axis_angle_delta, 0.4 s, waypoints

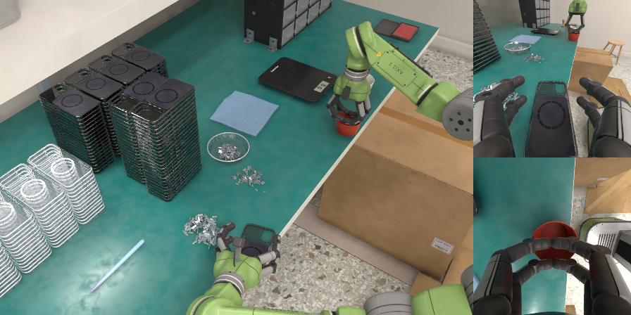R 538 -300 806, 0 0 -100, -100 0 0, 0, tips 18 -8 131, 18 6 131, -18 7 131, -18 -6 131. L 522 203 815, 27 -90 -34, -96 -29 0, 86, tips 18 51 147, 18 -51 147, -18 -51 147, -18 51 147. Camera 209 693 1653, 41 -57 -71, -82 -58 -1

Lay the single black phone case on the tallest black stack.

right position: 0.0 0.0 0.0; gripper: 1.6; thumb: 0.0 -0.7 0.1; index: 0.0 0.9 0.0; middle: 0.0 0.9 0.0; ring: 0.0 -0.9 0.0
left position: 0.0 0.1 -2.4; rotation: 0.09 0.17 -0.98 0.4; gripper: 9.0; thumb: 0.0 0.2 0.0; index: 0.0 -0.2 0.0; middle: 0.0 -0.2 0.0; ring: 0.0 0.2 0.0
